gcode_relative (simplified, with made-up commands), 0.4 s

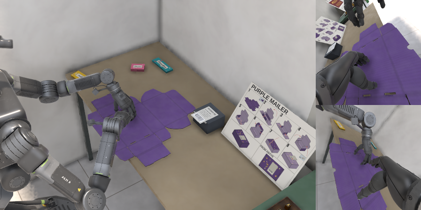R 468 -96 904, 17 19 -97, 66 71 26, 96, tips 15 -12 123, 21 106 124, 4 106 125, -13 107 122, -28 104 102. L 554 53 814, 0 0 -100, -28 96 0, 73, tips 15 -3 125, 21 -91 126, 4 -90 125, -12 -92 122, -28 -93 108. Base. Camera -50 -1238 2166, 40 63 -67, 84 -54 0

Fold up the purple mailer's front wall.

T1 G91 G1 X-50.5 Y10.7 Z-35.4 A2.2 B-2.7 C-0.1 S96.0
T2 G91 G1 X2.8 Y-23.5 Z3.8 A0.1 B0.1 C-6.6 S73.0
